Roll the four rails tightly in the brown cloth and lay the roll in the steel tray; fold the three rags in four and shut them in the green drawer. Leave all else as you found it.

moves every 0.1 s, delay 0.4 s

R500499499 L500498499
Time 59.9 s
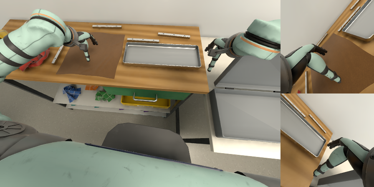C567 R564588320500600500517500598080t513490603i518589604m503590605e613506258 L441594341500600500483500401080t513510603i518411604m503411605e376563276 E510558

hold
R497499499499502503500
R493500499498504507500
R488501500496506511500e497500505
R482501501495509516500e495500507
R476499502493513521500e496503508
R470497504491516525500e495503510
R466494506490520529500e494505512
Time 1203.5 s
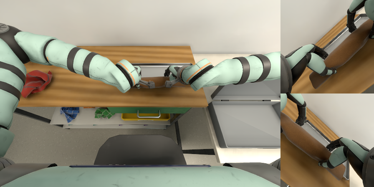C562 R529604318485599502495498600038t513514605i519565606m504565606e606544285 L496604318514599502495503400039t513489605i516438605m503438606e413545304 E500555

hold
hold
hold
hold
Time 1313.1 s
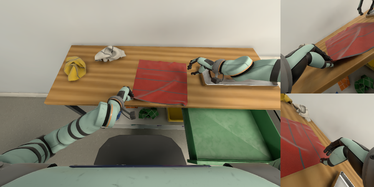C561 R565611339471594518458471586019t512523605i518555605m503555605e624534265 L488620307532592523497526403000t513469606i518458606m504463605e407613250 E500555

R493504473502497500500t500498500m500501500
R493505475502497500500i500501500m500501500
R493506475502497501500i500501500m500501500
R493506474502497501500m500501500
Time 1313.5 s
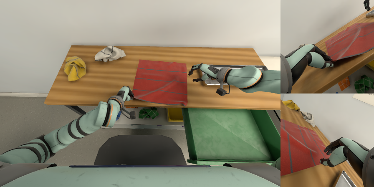C561 R563608327468593521453466582023t512522604i518557605m503558605e628533254 L488620307532592523497526403000t513469606i518458606m504463605e407613250 E500555

R493506474t500499500i500501500m500501500
R493506475501498500500m500501500
R493506475502497500500t501498500i500501500m500501500
R493506475502497500500i500501500m500501500
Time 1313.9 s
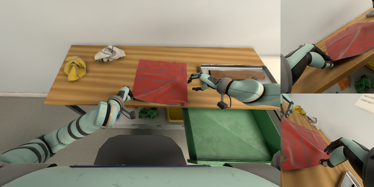C561 R560611315467592523450462578026t512520604i518559605m503559605e630535248 L488619307532592523497526403000t513469606i518458606m504463605e407613250 E500555

R493505476501497501500
R496502485
R498500495
R499499499500500500500
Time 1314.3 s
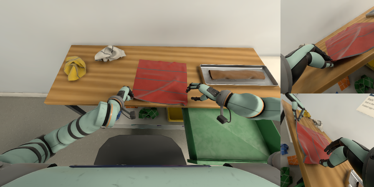C561 R558614305466591525448460575028t512519604i518560605m503560605e631537245 L488619307532592523497526403000t513469606i518458606m504463605e407613250 E500555

hold
hold
R498504499503501501500t500498500i500503500m500503500
R497509498506502502500t500497500
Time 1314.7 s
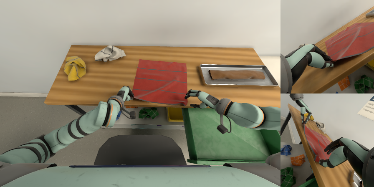C561 R556616298465590525446459574030t513518604i518560605m503560605e631537243 L488619307532592523497526403000t513469606i518458606m504463605e407613251 E500555

R496510497507502503500t500496500i500504500m500504500e500515508
R496509497507502503500t500498500i500502500m500502500e500514507
R496510497507502502500t500495500i500504500m500504500
R496510496507502502500t500496500
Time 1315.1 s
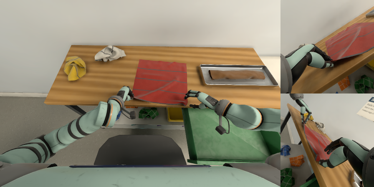C561 R555618298464588529448455573033t513517604i518562605m503562605e632541244 L488619307532592523497526403000t513469606i518458606m504463605e407613250 E500555

R498508497504501502500
R499507499
R499507499
R499506499
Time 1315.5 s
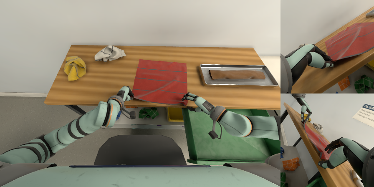C561 R554623297461583540452445569041t513512604i518566605m503566605e631548246 L488619307532592523497526403000t513469606i518458606m504463605e407613250 E500555

R499503496
R500500493
R501499491
R500499491
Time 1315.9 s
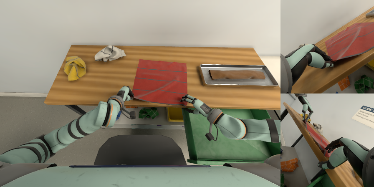C561 R554626297460582540453444568043t513511604i518567605m503567605e631551247 L488619307532592523497526403000t513469606i518458606m504463605e407613250 E500555

R500499492
R500499492
R500499491
R500499492m501499500
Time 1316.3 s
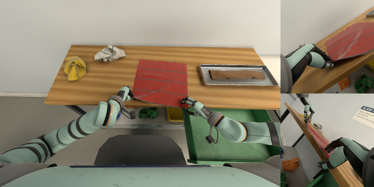C561 R554627294460582540453444568044t513511604i518567605m503568605e631551246 L488619307532592523497526403000t513469606i518458606m504463605e407613250 E500555

R500498495
Rm501498500
Rm500499500
hold
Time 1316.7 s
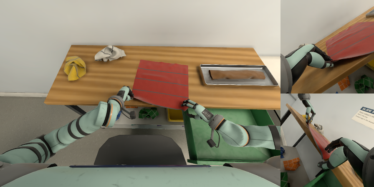C561 R554627291460583540453444568044t513511604i518567605m503569605e632551244 L488619307532592523497526403000t513469606i518458606m504463605e407613250 E500555

R499499499501500500500t500502500i500499500
R499500499503500502500t500501500m499499500
R499501499505499505500
R499501500507499506500t500501500m500498500
R499501500507499506500m500499500
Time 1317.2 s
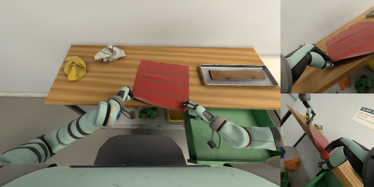C561 R554627291460582541453444568044t513511604i518567605m504568605e632551244 L488619307532592523497526403000t513469606i518458606m504463605e407613250 E500555

R499501500507499506500t500505500i500497500m500498500
R499500500506499506500t500502500i500498500m500497500
R499499500504500503500t500503500i500498500m500498500
R498498501t500509499i500494499m500496499
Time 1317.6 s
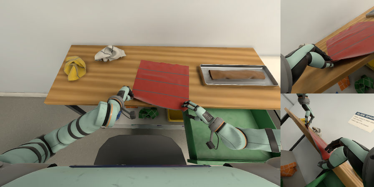C561 R554627291453575547457434562042t513512604i518566605m503567605e631555244 L488619307532592523497526403000t513469606i518458606m504463605e407613251 E500555

R498497501500500500500t500503500i500496500m500495500
R498496501t500504500i500497500m500497500
R498496501t500500501
R498497501t500503500i500496500m500495500
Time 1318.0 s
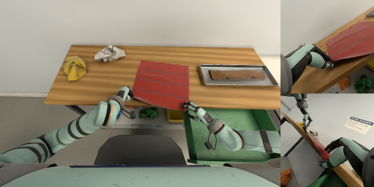C561 R554628292449569552461428557037t513515604i518564605m503565605e631558244 L488619307532592523497526403000t513469606i518458606m504463605e407613250 E500555

R498497501i500496500m500495500
R498496501t500505500i500496500m500495500
Rt500501500i500499500m500499500
R499497500t500509498i500495499m500497499
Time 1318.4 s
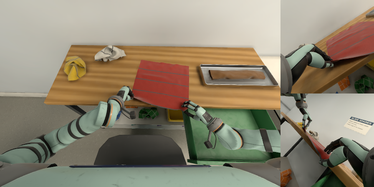C561 R553627293449569551461428557028t513520605i518560605m503561605e631558244 L488619307532592523497526403000t513469606i518458606m504463605e407613250 E500555

R498497501t501517495i500489497m500494498
R498496501t502521493i499487496m500493498
R498496500i499490497m500494498
R499495499t501510496i499492498m500495499
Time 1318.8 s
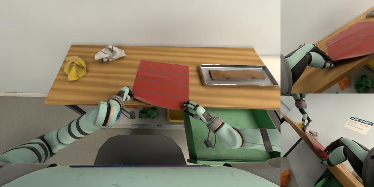C561 R553626293449569551461428557021t513523605i518556605m503557605e631558244 L488619307532592523497526403000t513469606i518458606m504463605e407613250 E500555

R499495499t501510496i500491497
R499495499t501511495m500496499
Rt501512495i500490497m500495499
hold
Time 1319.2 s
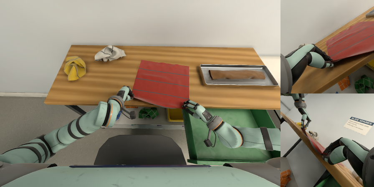C561 R552625294449569551461428557001t514536601i517549603m503551603e631557244 L488619307532592523497526403000t513469606i518458606m504463605e407613250 E500555

Rt501513494i499489496
Rt501514494m501495498
Ri500489495
hold
R499497499
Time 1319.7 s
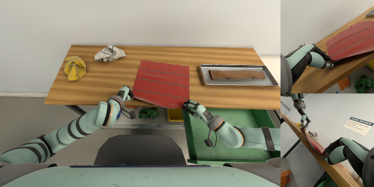C561 R552624294449569551461428557000t514535602i517548604m503548604e631556244 L488619307532592523497526403000t513469606i518458606m504463605e407613250 E500555

R499492501t501515494i499489496 L500496501
R500487503499500499500 L500494502
R500485505m500495498 L500493503
R500484506498500500500i498488495m500494498 L500492503499500500500
R500484507497500499500t501516493 L501489506
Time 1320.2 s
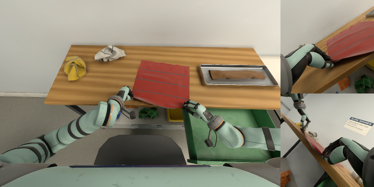C561 R552623294449569551461428557000t514535602i519547604m504548604e631556244 L488619307532592523497526403000t513469606i518458606m504463605e407613250 E500555

R501483509497500498500 L501485509499500500500
R501483510497500499500 L501484510
R501483510496501499500 L502484511499500500500
R501483510496501498500 L502484511498500501500
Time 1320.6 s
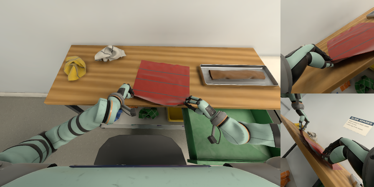C561 R553616297450572549460431560000t513535603i517547605m504548604e632549244 L488616310532592523497525403000t513469606i518458606m504463605e409612255 E500555

R501483511496500498500 L501484510
R502485514495500498500 L502485513499500500500
R502487517494500498500 L503487517498500500500
R503487518493501497500 L503488518498500500500
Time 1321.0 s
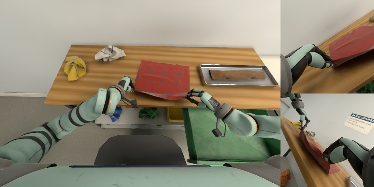C561 R554610301452575545459435564000t513535603i516547605m504548605e632543243 L489610314531593521497523403000t513469606i518458606m504463605e410610262 E500555

R503487518493501497500 L503488518498500500500
R502487518494501497500 L503488517498500500500e510492515
R503488518494501497500 L503488517498500500500e511493514
R503491517494500497500 L503491518498500500500
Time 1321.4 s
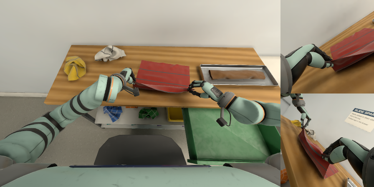C561 R555605308454580538457442569000t513535603i516547605m504548605e631537243 L491604321531593518496520402000t513469606i518458606m504463605e413606271 E500555

R503494518493500497500 L503495517498499500500
R503496518493501497500 L503497517498499501500
R502496518494501497500 L503497518
R502496518494501497500 L503497518499500500500
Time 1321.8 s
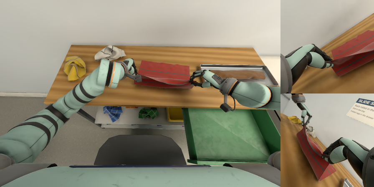C561 R557600317459586529455453576000t513535603i516547605m504548605e630533245 L493600330530594514496516401000t513469606i518458606m504463605e418601279 E500555

R502497518493501497500 L502497518498500500500
R503500518493501497500 L503501517498500500500
R503503518493500497500 L503504517498500500500
R503505518494500497500 L503505517498500500500e515503500
